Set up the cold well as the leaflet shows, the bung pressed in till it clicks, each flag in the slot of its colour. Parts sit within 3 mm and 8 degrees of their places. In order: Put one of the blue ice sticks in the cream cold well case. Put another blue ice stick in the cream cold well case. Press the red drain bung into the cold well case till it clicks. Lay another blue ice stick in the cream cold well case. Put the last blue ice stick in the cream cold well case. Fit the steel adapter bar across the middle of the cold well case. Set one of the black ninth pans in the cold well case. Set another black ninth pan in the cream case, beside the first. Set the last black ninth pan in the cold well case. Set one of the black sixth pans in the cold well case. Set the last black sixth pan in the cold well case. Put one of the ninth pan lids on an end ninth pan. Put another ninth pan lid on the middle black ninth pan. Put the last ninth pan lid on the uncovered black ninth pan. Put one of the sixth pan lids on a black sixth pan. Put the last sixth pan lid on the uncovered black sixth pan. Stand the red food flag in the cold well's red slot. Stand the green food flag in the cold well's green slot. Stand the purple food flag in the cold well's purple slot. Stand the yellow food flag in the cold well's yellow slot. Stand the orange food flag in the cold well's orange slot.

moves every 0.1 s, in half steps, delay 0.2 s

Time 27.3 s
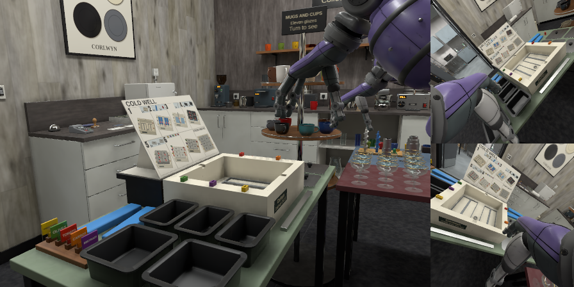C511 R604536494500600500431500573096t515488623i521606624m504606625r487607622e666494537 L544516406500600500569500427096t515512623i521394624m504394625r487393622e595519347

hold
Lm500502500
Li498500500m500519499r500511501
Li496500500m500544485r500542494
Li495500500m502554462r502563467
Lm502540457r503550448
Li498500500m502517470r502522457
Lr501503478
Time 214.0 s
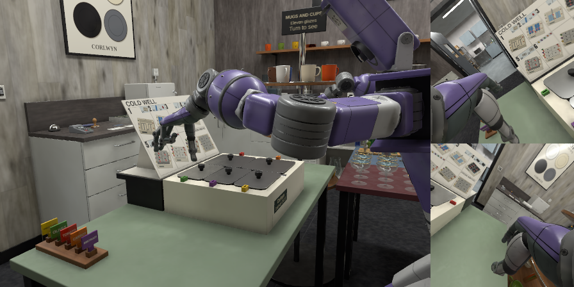C511 R597546600486599511423483561032t516515624i515580625m506544575r490540566e691521569 L463546461485599508587517454096t515512623i523396625m506394626r490460566e525518383

B548502508
B536501506
B522501503
B507500501
hold
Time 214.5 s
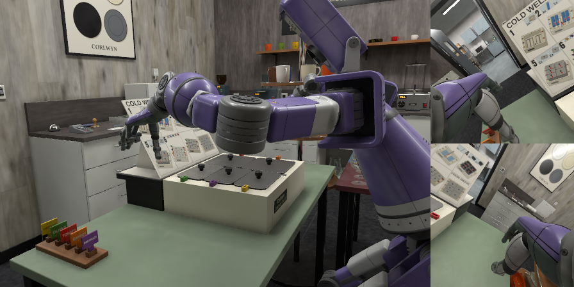C511 R570546612487599510421483559032t516515624i515580625m506544575r490540566e668521582 L440547470485599507588517456096t515512623i523396625m506394626r490460566e506518392

hold
hold
hold
hold
hold
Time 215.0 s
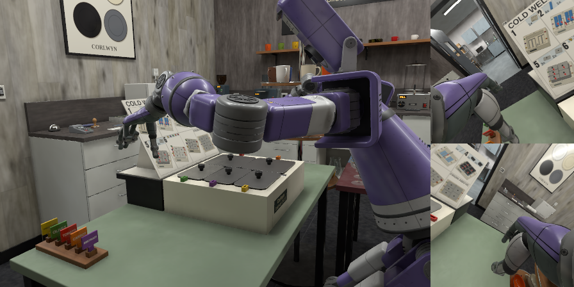C511 R570546612486599510421483559032t516515624i515580625m506544575r490540566e668521582 L440546470485599507588517456096t515512623i523396625m506394626r490460566e507518392

L488510488t500499500i500501500m500501499
L472524476t500494502i500507501m500507500
L456538464499502497500t500488501i501511500m500512500
L443546454t500485501i501507499m500512500
L436554448498502499500t500489500i500504498m500512500
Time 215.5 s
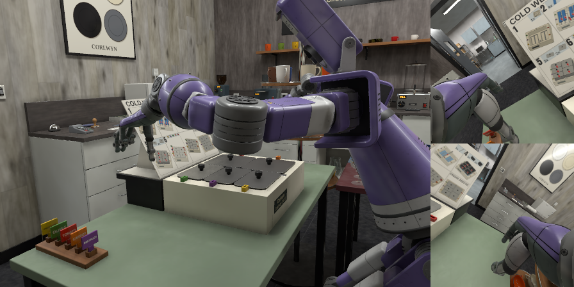C511 R570546612486599510421483559032t516515624i515580625m506544575r490540566e668521582 L436550466485599507588517456093t515509624i523403627m506398625r490460566e507520391

L433556444498504499500t499490500i500506499m500512500
L432558443t500488500i500511500m500512500
L432558443500502500500t500489500i500512500m500512500
L433556444498502499500t500490500i500512500m500512500
L433556444498502499500t500491500i500510500m500505500
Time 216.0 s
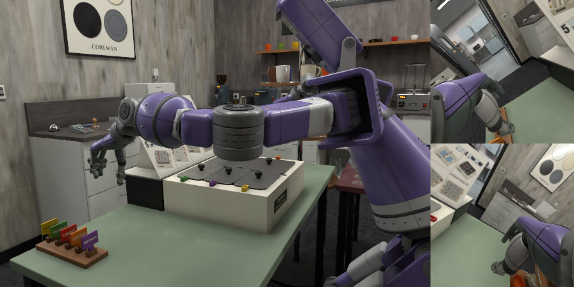C511 R570546612486599510421483559032t516515624i515580625m506544575r490540566e668521582 L417566450488599507587514453052t515487625i524419625m506420625r490460566e506524393

L437554449498502499500t500498500i500505500m500504500
L442550453t500497500i500503500
L454538463t500497499i500502499m500503499
L470528475t501486497i499508499m500507498r500499498
L486514489t500497500i500502500m500502500r500500501
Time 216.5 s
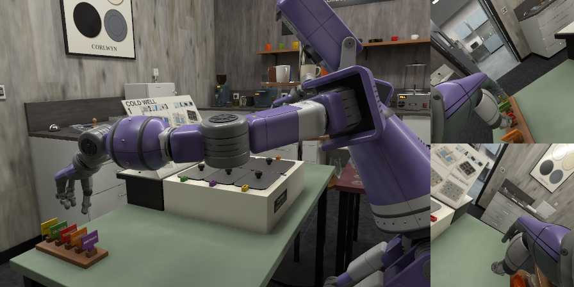C511 R570546612486599510421483559032t516515624i515580625m506544575r490540566e668521582 L402579437489599506587512452036t515479625i524428625m506428625r490460566e499530406

L495504497t500502501i500498501m500498501r500500501
L500500500500502500500
L500500500
hold
Lt500501500
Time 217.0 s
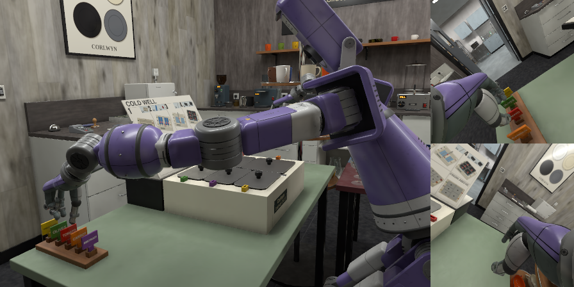C511 R570546612486599510421483559032t516515624i515580625m506544575r490540566e668521582 L400581436489599506586512451033t515477625i523429626m506429625r490460566e498531410

hold
hold
hold
L501500498
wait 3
L500514500t500494500i500506500m500505500
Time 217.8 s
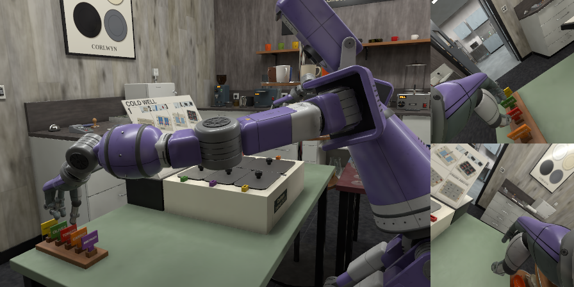C511 R570546612486599510421483559032t516515624i515580625m506544575r490540566e668521582 L400581435489599506586513451034t515478625i523429626m506429625r490460566e498531409

L500528500
L499534502t500494500i500506500m500505500
L499534502t500495500i500506500m500505500
L501528503t500496500i500506500m500505500
L500518500t500496500i500507500m500505500
